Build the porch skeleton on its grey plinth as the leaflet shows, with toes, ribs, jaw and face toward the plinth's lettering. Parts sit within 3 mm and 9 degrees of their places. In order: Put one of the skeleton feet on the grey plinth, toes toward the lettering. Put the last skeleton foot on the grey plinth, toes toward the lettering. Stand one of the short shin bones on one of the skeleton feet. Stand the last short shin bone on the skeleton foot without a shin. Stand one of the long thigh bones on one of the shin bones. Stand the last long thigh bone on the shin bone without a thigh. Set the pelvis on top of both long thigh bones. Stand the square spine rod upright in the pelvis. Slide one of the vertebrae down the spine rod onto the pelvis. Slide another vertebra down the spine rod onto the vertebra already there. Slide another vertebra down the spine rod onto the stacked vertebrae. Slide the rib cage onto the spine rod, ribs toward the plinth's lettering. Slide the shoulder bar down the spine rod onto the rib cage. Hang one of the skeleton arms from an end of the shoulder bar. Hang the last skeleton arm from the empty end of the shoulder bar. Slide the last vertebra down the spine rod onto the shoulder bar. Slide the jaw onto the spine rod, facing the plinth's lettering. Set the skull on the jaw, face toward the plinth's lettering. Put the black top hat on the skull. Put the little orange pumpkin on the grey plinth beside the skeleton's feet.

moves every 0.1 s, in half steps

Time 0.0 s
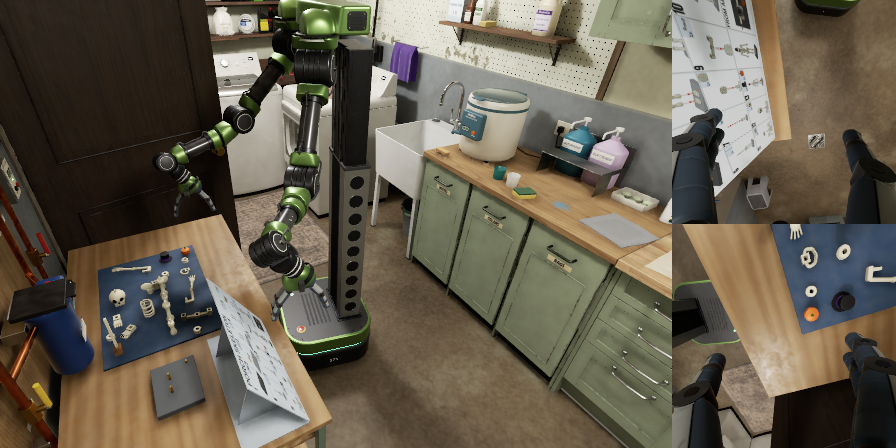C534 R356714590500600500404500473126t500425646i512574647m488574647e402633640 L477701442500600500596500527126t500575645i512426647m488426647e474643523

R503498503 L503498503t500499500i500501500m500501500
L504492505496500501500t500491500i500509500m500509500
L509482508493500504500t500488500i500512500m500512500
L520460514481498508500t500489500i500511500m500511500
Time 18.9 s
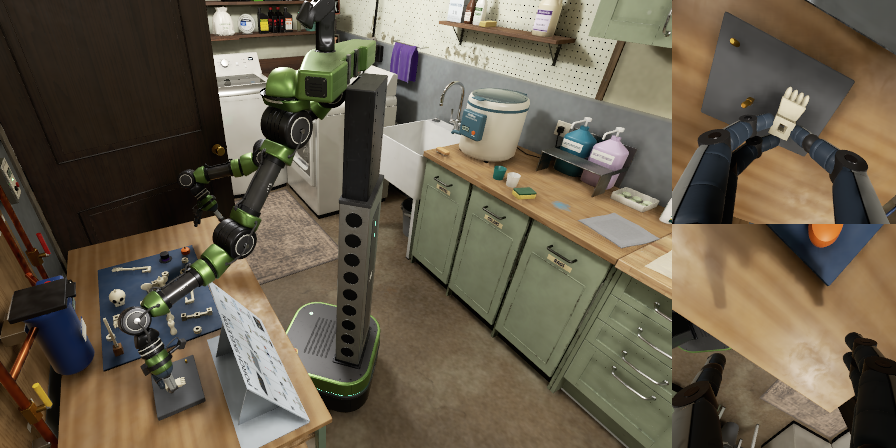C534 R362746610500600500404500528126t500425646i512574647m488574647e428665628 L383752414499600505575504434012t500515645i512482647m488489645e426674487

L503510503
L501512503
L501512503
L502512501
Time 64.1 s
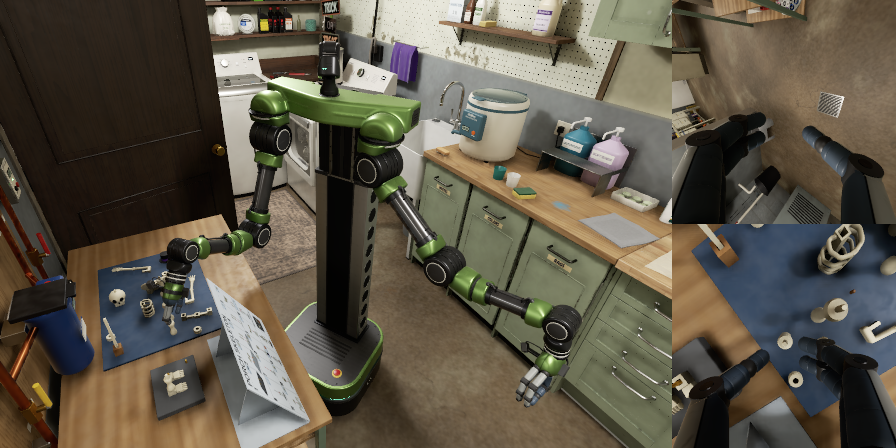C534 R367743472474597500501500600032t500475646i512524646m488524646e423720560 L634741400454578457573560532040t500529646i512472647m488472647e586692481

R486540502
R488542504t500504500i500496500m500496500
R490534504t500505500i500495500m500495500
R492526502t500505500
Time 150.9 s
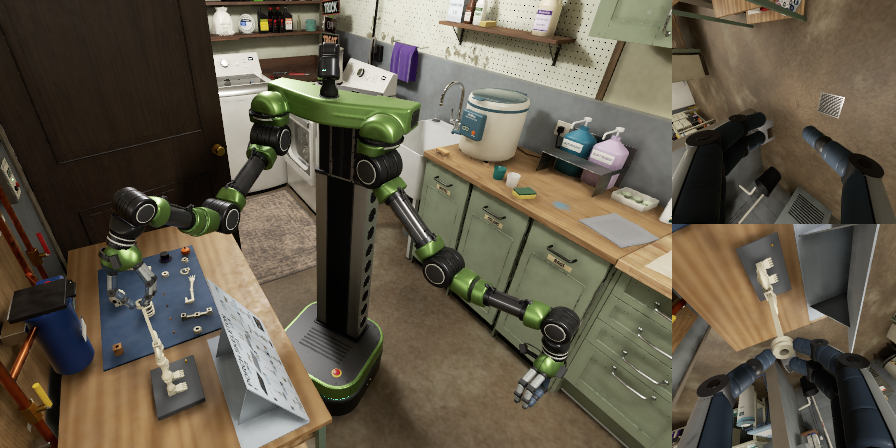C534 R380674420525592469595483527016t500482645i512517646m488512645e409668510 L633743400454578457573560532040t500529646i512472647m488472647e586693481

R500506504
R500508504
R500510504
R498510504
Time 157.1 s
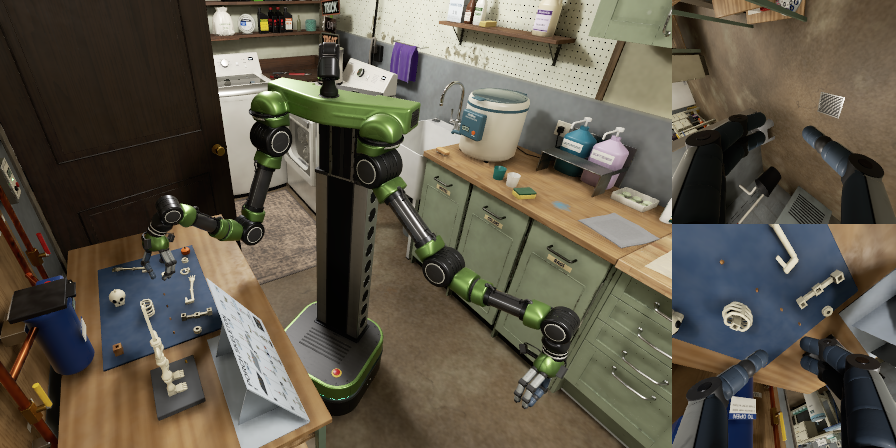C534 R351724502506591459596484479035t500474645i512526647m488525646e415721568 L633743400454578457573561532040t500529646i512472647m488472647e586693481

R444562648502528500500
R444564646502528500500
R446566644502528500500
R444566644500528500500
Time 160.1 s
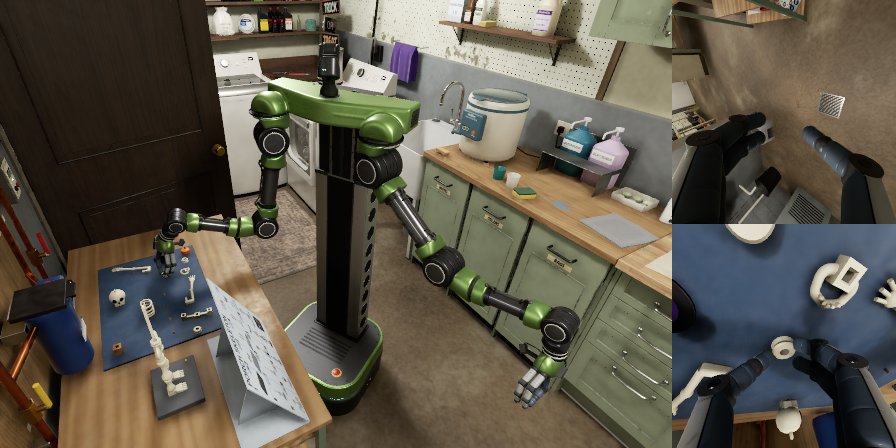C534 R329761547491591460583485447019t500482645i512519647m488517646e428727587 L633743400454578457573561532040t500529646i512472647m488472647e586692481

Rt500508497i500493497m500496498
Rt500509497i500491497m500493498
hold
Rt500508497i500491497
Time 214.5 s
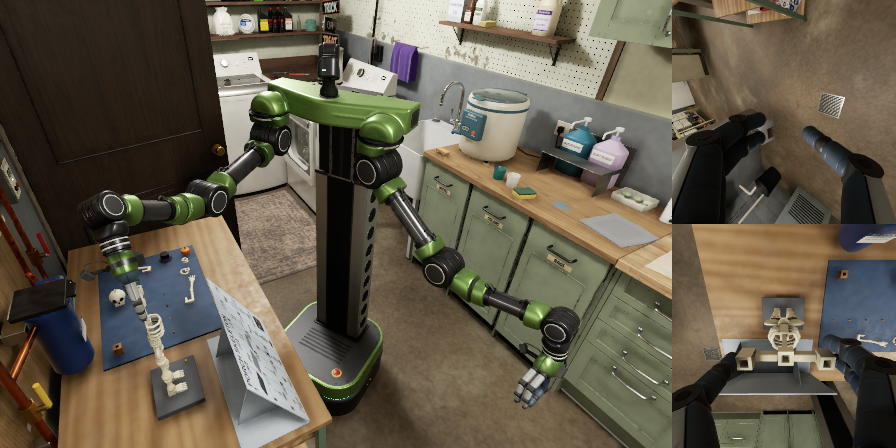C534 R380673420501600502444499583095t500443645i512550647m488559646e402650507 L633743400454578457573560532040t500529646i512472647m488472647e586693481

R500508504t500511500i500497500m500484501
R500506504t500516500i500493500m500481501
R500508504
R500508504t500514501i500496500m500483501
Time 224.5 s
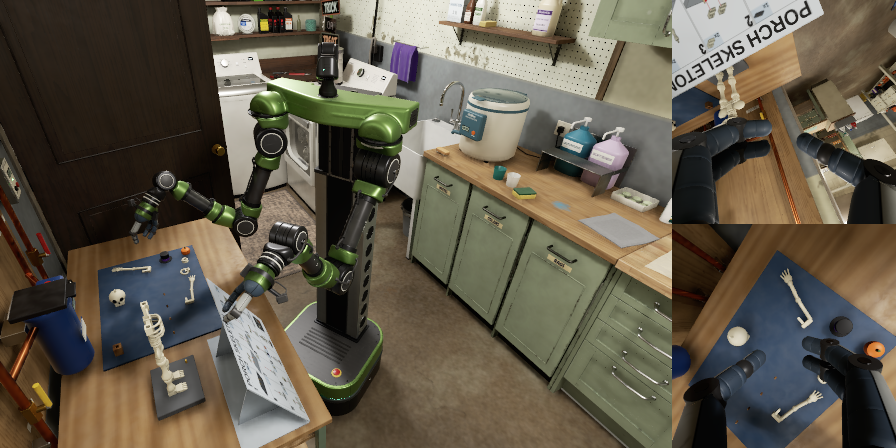C534 R319717546466594491529519594040t500471645i512528647m488528647e409722584 L436670406436568463509459409024t500521630i512480630m488480630e502707485

L363518602492536488500
L367522606492536488500
L371526610494534486500
L375530612494534486500
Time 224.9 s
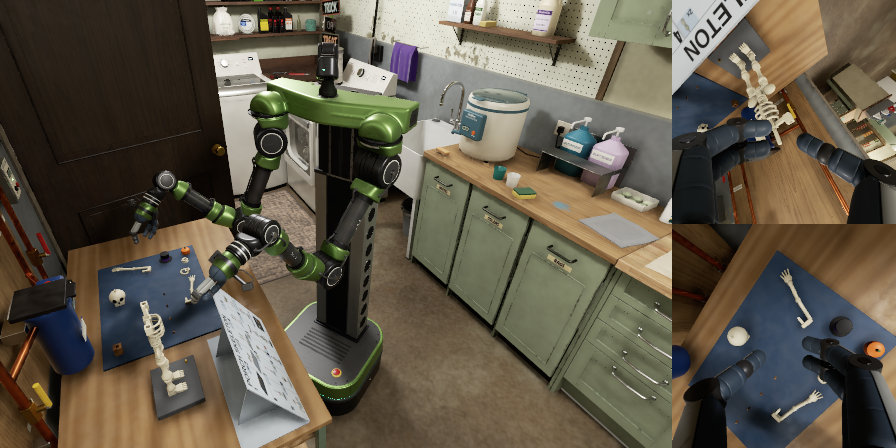C534 R319717546466594491529519594040t500471645i512528647m488528647e409722584 L413674423435571473488455411024t500521630i512480630m488480630e493707492

L379532615494534484500
L385536619494534484500
L389540623494534484500
L396544627494534484500
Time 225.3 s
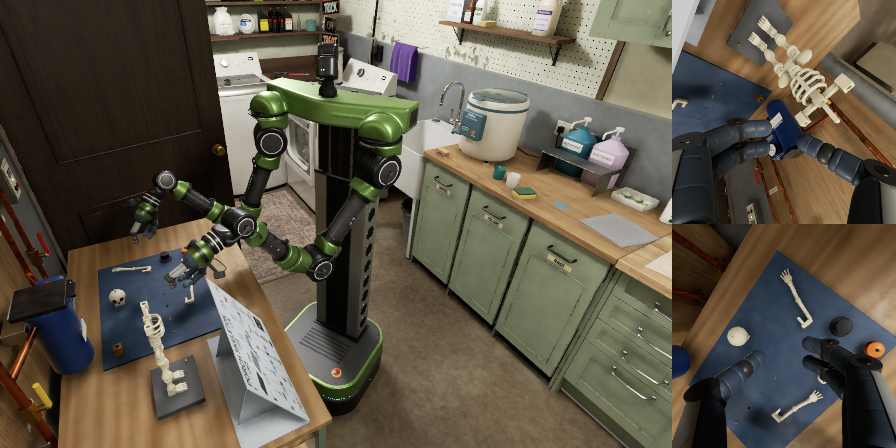C534 R319717546466594491529519594040t500471645i512528647m488528647e409722584 L393681443438577482467454418024t500521630i512480630m488480630e486707500

L400550629494534484500
L406554631493532482500
L412558635493532482500
L418562636493532480500
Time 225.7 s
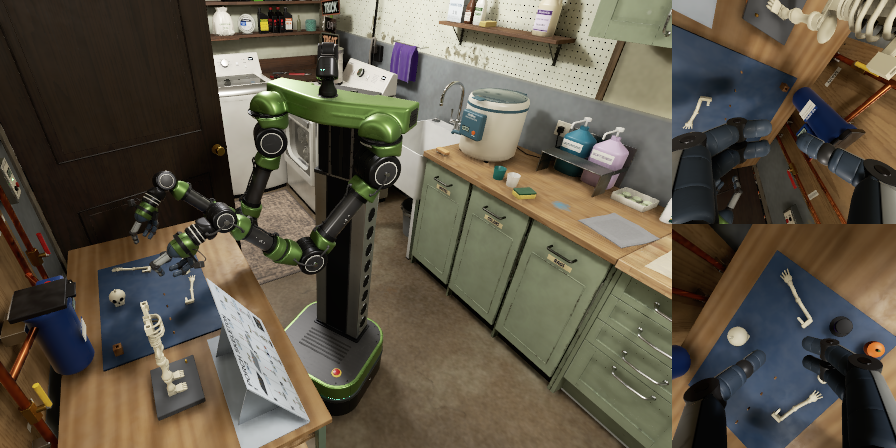C534 R319717546466594491529519594040t500471645i512528647m488528647e409722584 L377690465444582490447456427024t500521630i512480630m488480630e480706509

L424568638493532480500
L432574638495532478500
L440582638495530476500
L448588636495530474500
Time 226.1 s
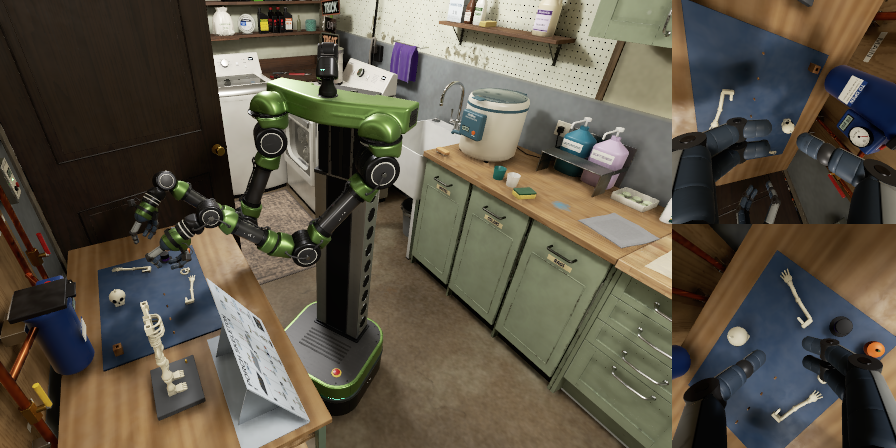C534 R319717546466594491529519594040t500471645i512528647m488528647e409722584 L365704488455589496430462440024t500521630i512480630m488480630e476705517

L456596633493530472500
L466606627493528470500
L477616621495526468500
L491628608497524464500
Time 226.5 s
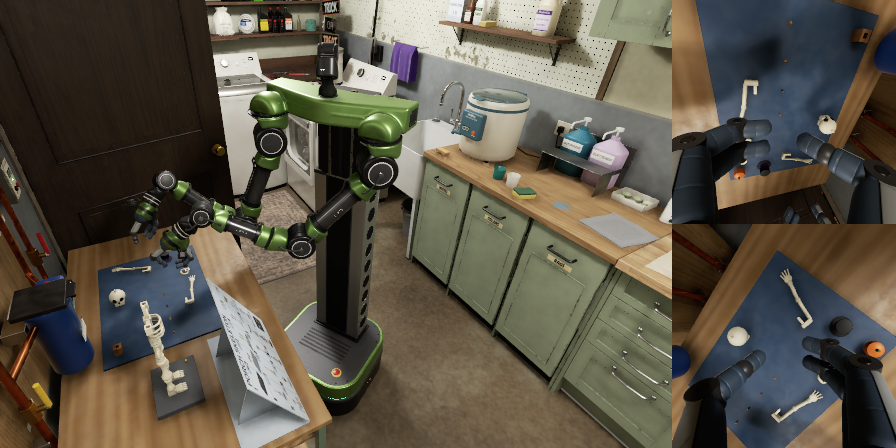C534 R319717546466594491529520594040t500471645i512528647m488528647e409722584 L360722509471596499415474453024t500521630i512480630m488480630e472703526

L505638594497522462500
L518644572499516460500
L527644549499512462500
L529622527501506470500
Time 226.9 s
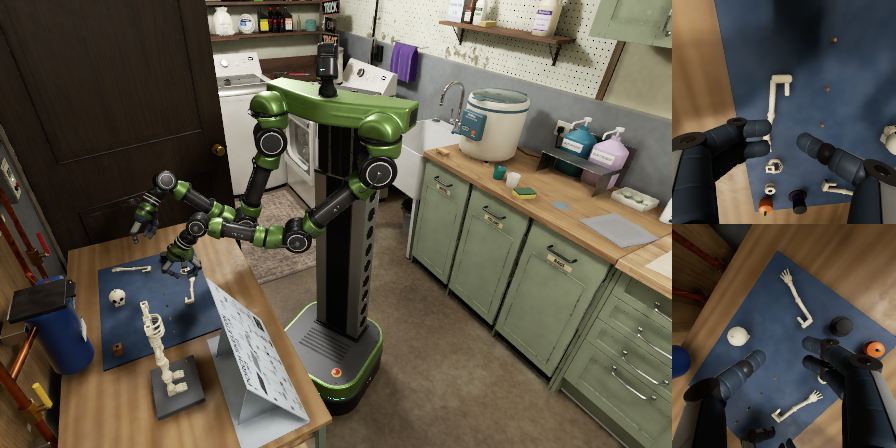C534 R319717546466594491529520594040t500471645i512528647m488528647e409722584 L363746520493600500408494462024t500521630i512480630m488480630e469701531

L524592513501502480500
L514552506
L510524502500500496500
hold
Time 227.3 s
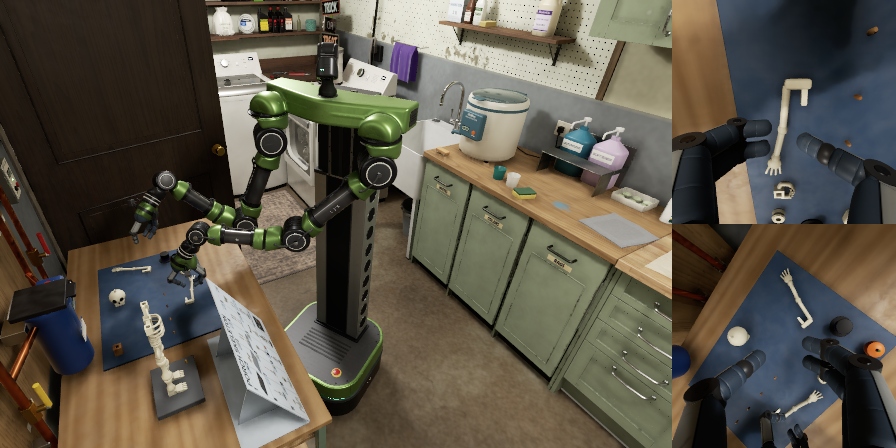C534 R319717546466594491529520594040t500471645i512528647m488528647e409722584 L365755521500600500407500462024t500521630i512480630m488480630e468700531

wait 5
R504498500 L502498500
hold
hold
R504496500
hold
hold
L504504500
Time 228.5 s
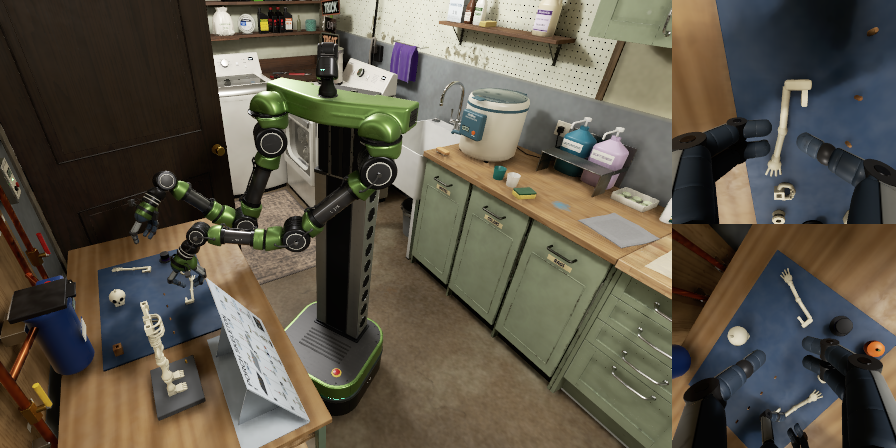C534 R319717545466594491529520594040t500471645i512528647m488528647e409722584 L365755521500600500407500462024t500521630i512480630m488480630e468700531

L504512500
L504524502
L502534502502500500500
L502540502
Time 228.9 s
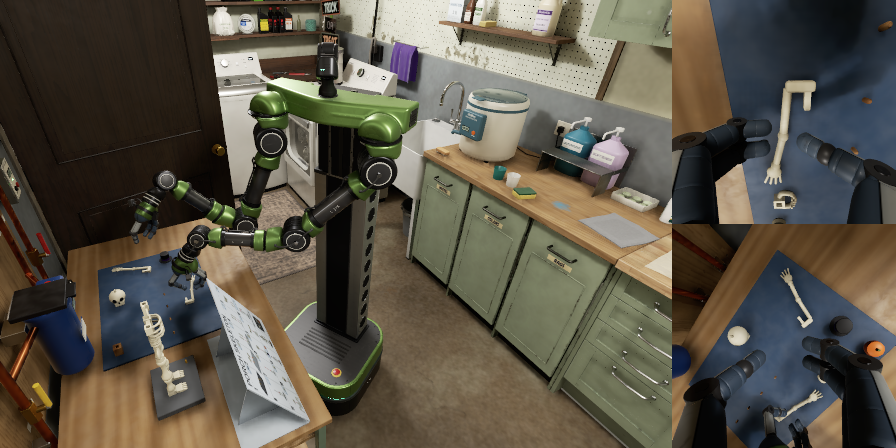C534 R319717545466594491529520594040t500471645i512528647m488528647e409722584 L365760521500600501407500462024t500521630i512480630m488480630e468700531

L502542502t500496500i500504500m500504500
L502536502t500495500i500505500m500505500
L502526502t500495500
R504498502 L502514500t500495500i500505500m500505500
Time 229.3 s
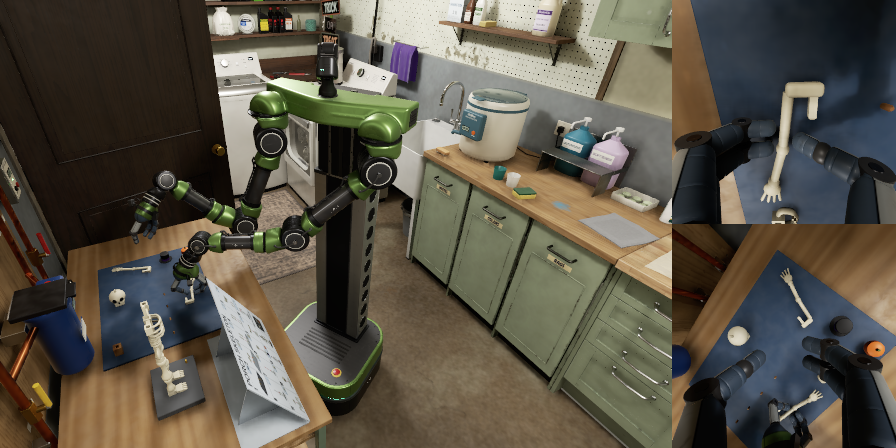C534 R319717545466594491529520594040t500471645i512528647m488528647e409722584 L365766521500600501407501462015t500516630i512484630m488484630e467699531

Lt500495500i500505500m500505500
L504502500t500495500i500505500m500505500
Lt500495500i500505500m500505500
Lt500499500i500505500m500500501
Lt500498498i500501499m500501499
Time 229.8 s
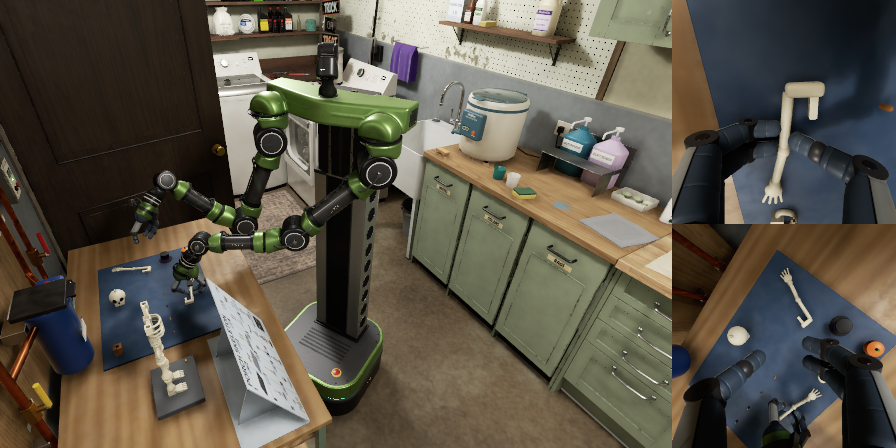C534 R320717546466594491529520594040t500471645i512528647m488528647e409722584 L364766521500600501407500462007t500513630i512489631m488488631e467699531

Lt500494496i500504497m500504497
Lt500490493i500506495m500508495
R502498500 L504494502t500489494i500507496
L504484502
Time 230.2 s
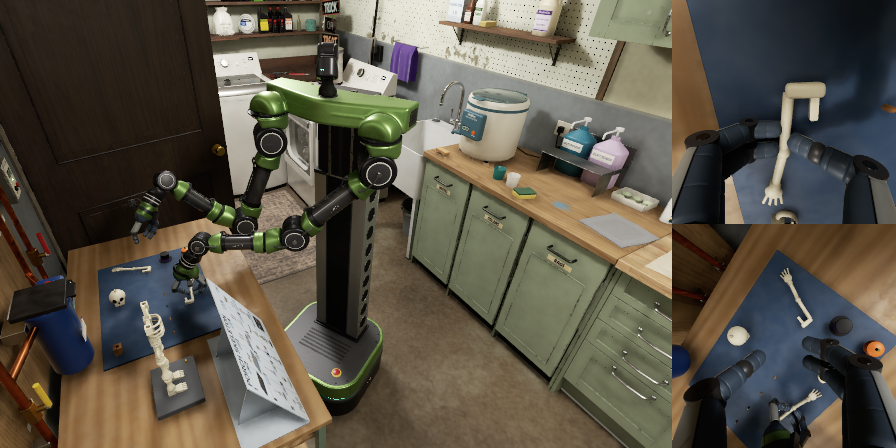C534 R319717546466594491529520594040t500471645i512528647m488528647e409722584 L365766521500600501407501462004t500511628i512490629m488489630e467699531

L504470502t500491495
L502460500
L504462500
L502468500
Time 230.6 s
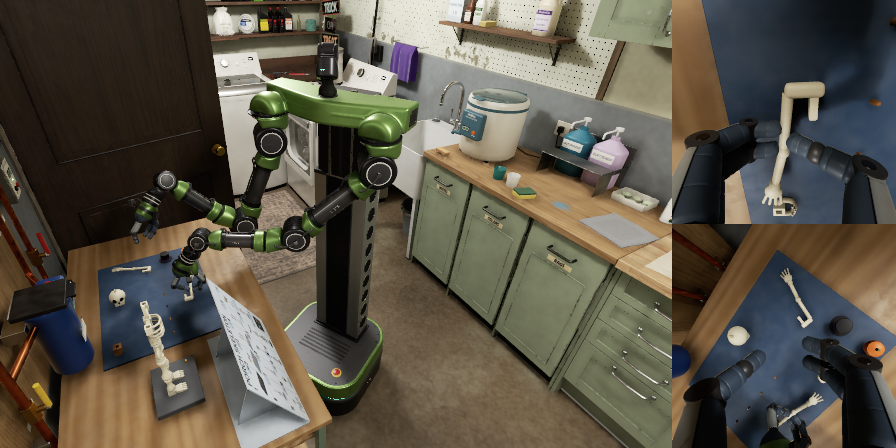C534 R319717546466594491529520594040t500471645i512528647m488528647e409722584 L365761521500600501407500462004t500511628i512490630m488489630e468700531

hold
hold
hold
hold
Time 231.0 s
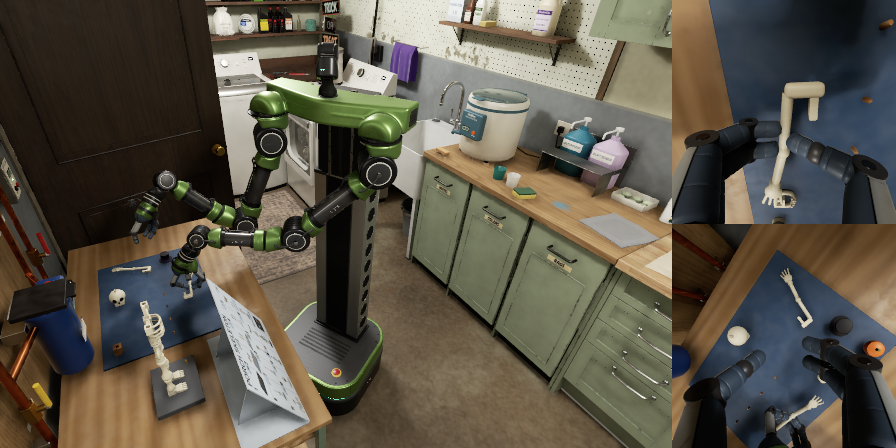C534 R319717546466594491529520594040t500471645i512528647m488528647e409722584 L365759521500600501407500462004t500511628i512490630m488489630e468700531

R510498498496496508500t500502500i500497500m500498500 L504490488504496502500
R518498495493490518500t500503499i500497499m500497499 L503478472510488504500
R536500489483480534500t500502500i500498500m500498500 L498456444524472509500
R551500481475472551500t500504499i500497499m500497499 L494434424540458517500
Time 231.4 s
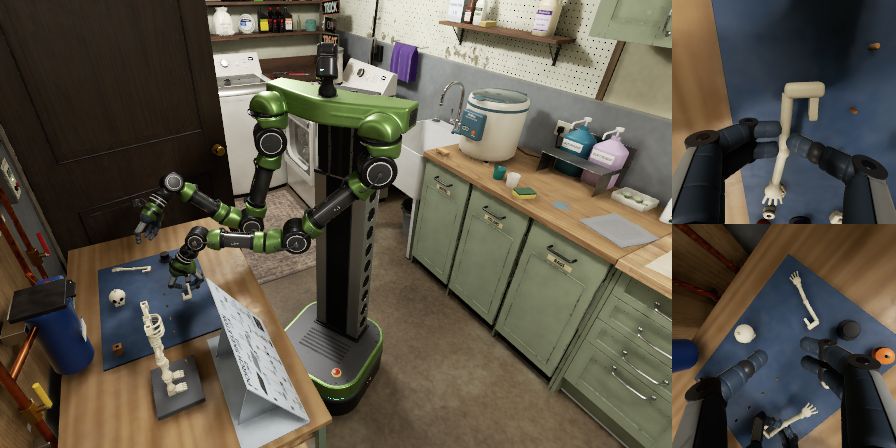C534 R322717544456588483519528594035t500473645i512526646m488526646e415724585 L364755516497600509411501454004t500511628i512490630m488489630e468700528

R563500476468464563500t500499500i500501500m500501500 L485412408555442522500
R569500474466462571500t500504499i500497499m500497499 L479398405565432526500
R567500476464462571500t500499501i500501501m500501501 L472388413571428526500
R563502476466464569500 L468386425573426528500
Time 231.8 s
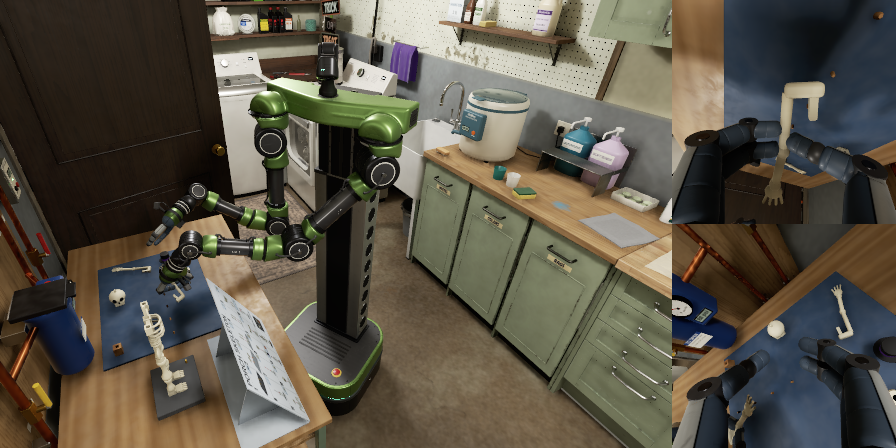C534 R333717539434561456484545588033t500475645i512525646m488525646e441728591 L360738502473588539434512426004t500511628i512490630m488489630e469699517

R559502478466464567500i500501501m500501501 L464386439575428528500
R557502476466464567500 L463388453577428526500
R559502476464462569500 L461390467579428526500
R561502474462460573500 L464396483579430524500
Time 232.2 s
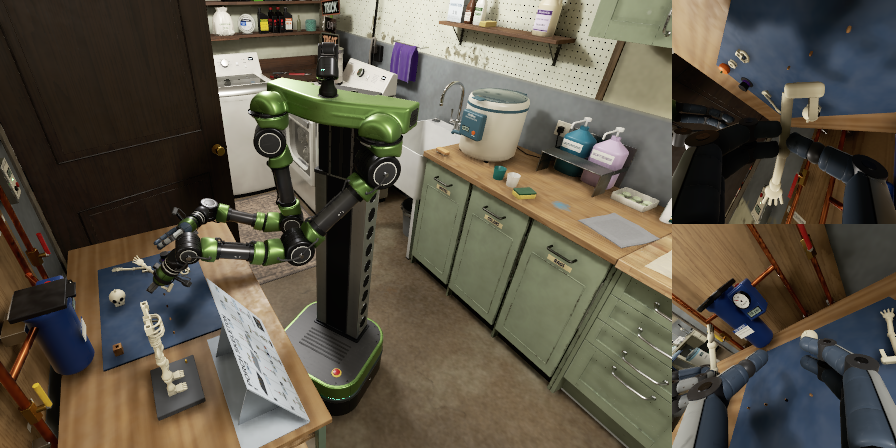C534 R342717534430524433448548571035t500474646i512525647m488525647e456726593 L352719495442561554464540416004t500511628i512490630m488489630e470698510

R565502472460458579500 L466402499581430524500
R567500470458456581500 L468410515581432524500
R559494462460458577500 L473424529579438522500
R547490457466462569500 L481438539571444520500
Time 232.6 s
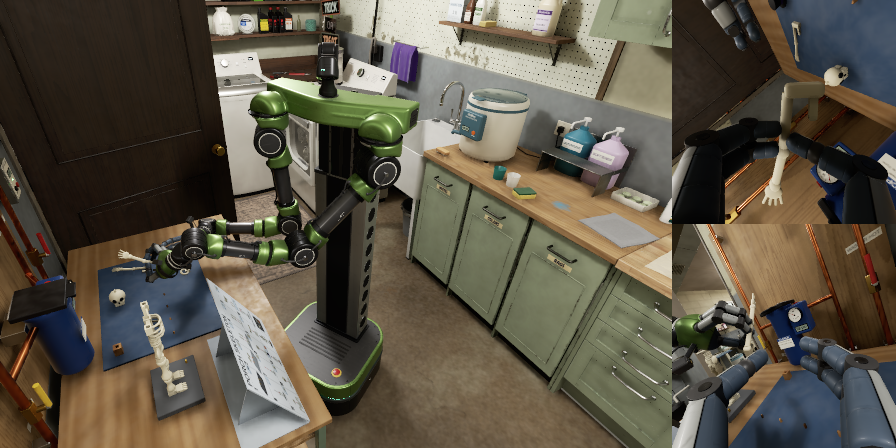C534 R352716528447479418416530546035t500474646i512525647m488525647e454727593 L346705497416528547487572432004t500511628i512490630m488489630e473701511

R531488457473472551500 L487458540556458514500
R519488465483480534500 L493476538538470511500
R511492478 L499486526522484507500
R508494488 L502494514
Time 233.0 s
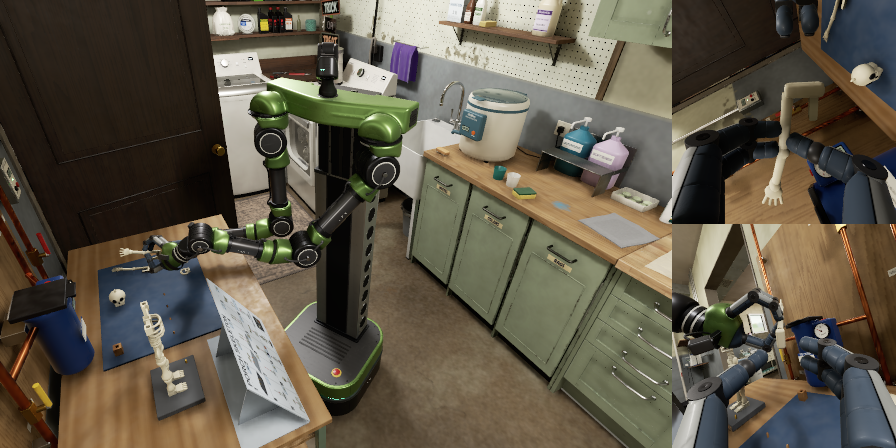C534 R355715523462462416408517534035t500474646i512525647m488525647e445727592 L344700502408514536492585448004t500511628i512490630m488489630e476704515

Lt500492496i500508496
hold
hold
hold
R500496498 L502498500
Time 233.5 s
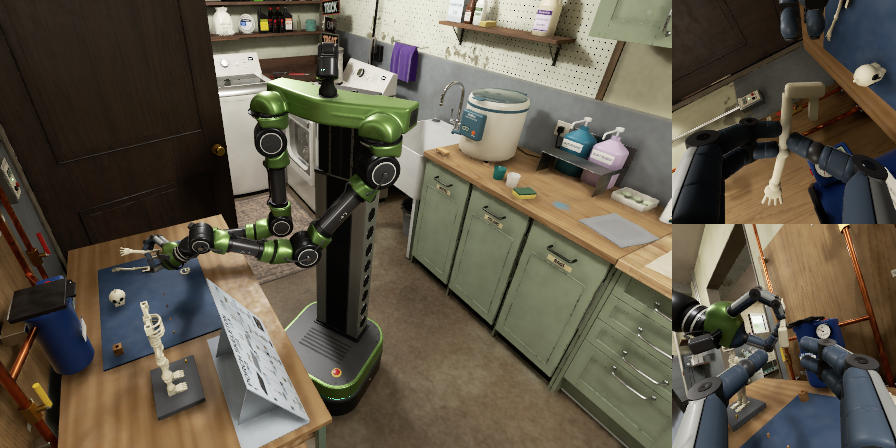C534 R356714522463462416407517534035t500474646i512525647m488525647e444728592 L344700503408513536492585449004t500511628i512490630m488489630e476705516

R498494492
R496488484
R491484476500500502500
R489482470
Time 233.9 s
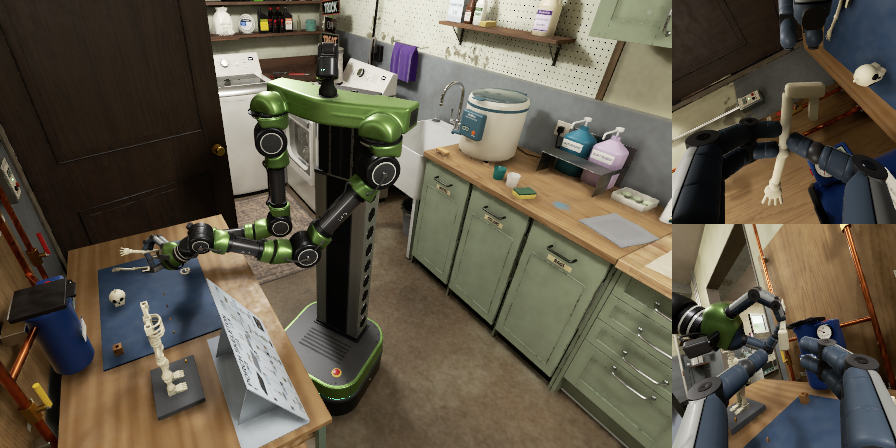C534 R355713520463462416407516533035t500474646i512525647m488525647e443728592 L344700502408513536492585449004t500511628i512490630m488489630e476705515

R487480466
R487482466500502500500
R487482468t500504500i500495500m500495500
R491486474t500505500i500494500
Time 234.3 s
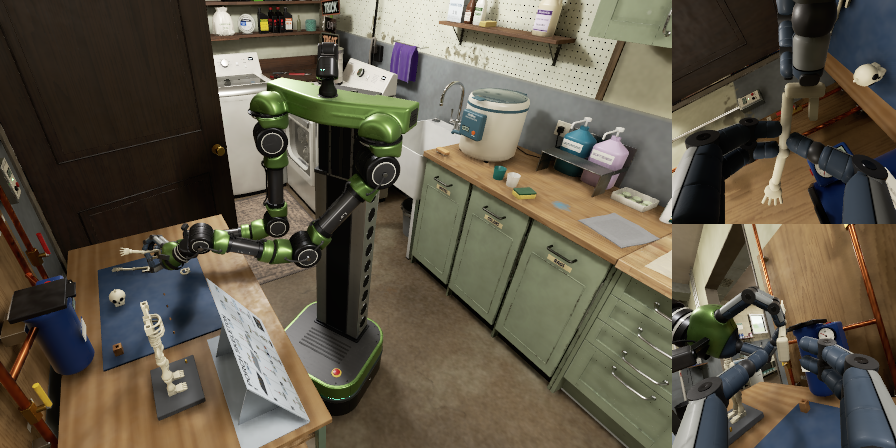C534 R352710514462461416407516534034t500474646i512525647m488525647e440728591 L344700502408513536492585449004t500511628i512490630m488489630e476705516

R495490482t500505500m500494500
R498494490t500505500i500494500m500494500
Rt500505500i500494500m500494500
R502496498t500505500i500494500m500494500
